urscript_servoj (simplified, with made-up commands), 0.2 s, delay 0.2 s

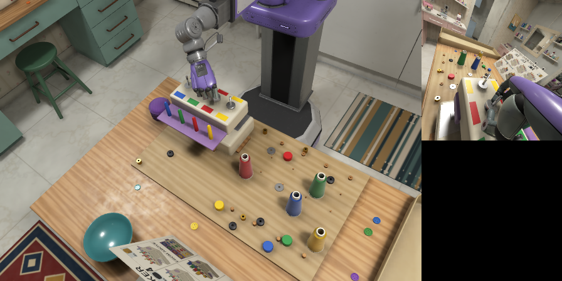R joints 1 96 53 36 -72 -47, 642 110 206, -4 17 -98, 72 69 9, 0, tips 17 32 103, 19 61 103, 7 32 70, -8 29 65, -17 31 57. Torso joints 693. Base. Camera 1222 606 1037, -42 -40 -81, -57 82 -11
servoj([0.0238, 1.6795, 0.053, 0.6339, -1.2591, -0.8155])
rq_move(255)
set_thumb([0.017, 0.032, 0.103])
set_index([0.019, 0.061, 0.103])
set_middle([0.007, 0.032, 0.070])
set_ring([-0.008, 0.029, 0.065])
set_little([-0.017, 0.031, 0.057])
set_torso([0.693])
set_base([0.000, 0.000, 0.0000])

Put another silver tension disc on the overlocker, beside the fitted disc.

servoj([0.0219, 1.6780, 0.053, 0.6319, -1.2567, -0.8151])
rq_move(210)
set_thumb([0.016, 0.023, 0.104])
set_index([0.017, 0.075, 0.106])
set_middle([0.007, 0.036, 0.086])
set_ring([-0.008, 0.032, 0.077])
set_little([-0.018, 0.032, 0.069])
set_base([0.000, 0.000, 0.0001])
